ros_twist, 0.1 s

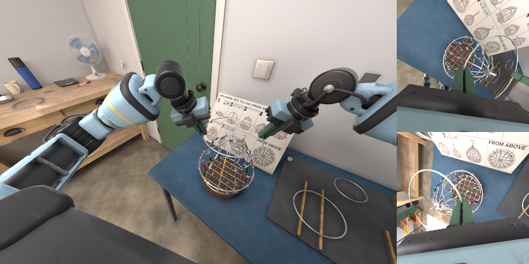R 552 -78 287, 13 40 -91, 19 -91 -37, 4. L 507 124 286, 27 -33 -91, 16 -91 38, 3. Base. Head 18 40. Camera 163 28 583, 73 24 -64, 31 -95 0

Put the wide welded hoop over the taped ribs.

right_twist: {linear: {x: -0.003, y: -0.002, z: -0.203}, angular: {x: 0.00, y: 0.00, z: 0.00}}
right_gripper: {position: 0.000}
left_twist: {linear: {x: 0.002, y: 0.003, z: -0.206}, angular: {x: 0.00, y: 0.00, z: 0.00}}
left_gripper: {position: 0.000}
cmd_vel: {linear: {x: 0.000, y: 0.000}, angular: {z: 0.00}}
head: {pan: 0.00, tilt: 0.00}
